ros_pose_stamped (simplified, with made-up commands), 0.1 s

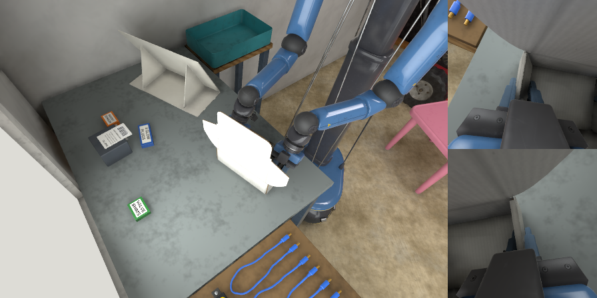R 584 -132 878, 49 5 -87, 11 -99 0, 13. L 555 88 900, 49 3 -87, 12 -99 4, 27. Base. Camera 1009 318 1720, -39 -44 -81, -74 67 0
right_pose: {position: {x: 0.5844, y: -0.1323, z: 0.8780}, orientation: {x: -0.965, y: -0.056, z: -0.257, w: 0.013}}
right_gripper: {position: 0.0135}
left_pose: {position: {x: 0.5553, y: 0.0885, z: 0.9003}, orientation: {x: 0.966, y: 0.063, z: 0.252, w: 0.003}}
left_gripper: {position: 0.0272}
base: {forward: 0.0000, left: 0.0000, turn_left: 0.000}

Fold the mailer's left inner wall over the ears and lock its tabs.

right_pose: {position: {x: 0.5851, y: -0.1315, z: 0.8714}, orientation: {x: -0.961, y: -0.057, z: -0.268, w: 0.018}}
right_gripper: {position: 0.0082}
left_pose: {position: {x: 0.5549, y: 0.0923, z: 0.8909}, orientation: {x: 0.963, y: 0.059, z: 0.264, w: -0.015}}
left_gripper: {position: 0.0172}
base: {forward: 0.0000, left: 0.0001, turn_left: 0.000}
